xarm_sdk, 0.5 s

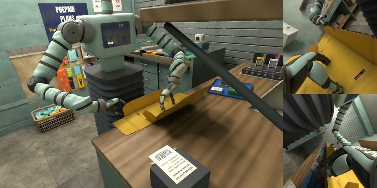R 318 -162 879, 20 53 -83, -10 85 51, 8, tips 12 29 104, 18 49 105, 4 50 105. L 428 49 874, 18 -1 -98, -4 100 -2, 71, tips 11 4 104, 17 -80 105, 3 -80 105. Base. Camera 955 -521 1311, -72 55 -43, 63 78 -6
right.set_servo_cartesian([317.6, -162.2, 879.2, 148.1, 13.2, 178.9])
right.set_gripper_position(87)
right.move_thumb(12.2, 28.8, 104.3)
right.move_index(17.9, 49.5, 104.8)
right.move_middle(3.7, 49.7, 105.4)
left.set_servo_cartesian([428.3, 49.1, 873.9, -178.9, 10.1, -177.7])
left.set_gripper_position(745)
left.move_thumb(10.5, 3.5, 104.1)
left.move_index(16.8, -79.6, 104.8)
left.move_middle(3.4, -79.8, 105.2)
base.move(0.0, 0.0, 0.0)

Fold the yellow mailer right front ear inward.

right.set_servo_cartesian([369.7, -136.9, 890.7, 152.2, 3.6, 178.7])
right.set_gripper_position(88)
right.move_thumb(12.1, 28.8, 104.3)
right.move_index(18.3, 49.2, 105.1)
right.move_middle(3.7, 49.6, 105.3)
left.set_servo_cartesian([429.1, 50.4, 864.4, -179.3, 10.2, -177.8])
left.set_gripper_position(712)
left.move_thumb(12.6, 0.2, 104.8)
left.move_index(17.6, -79.7, 105.3)
left.move_middle(3.4, -79.4, 105.2)
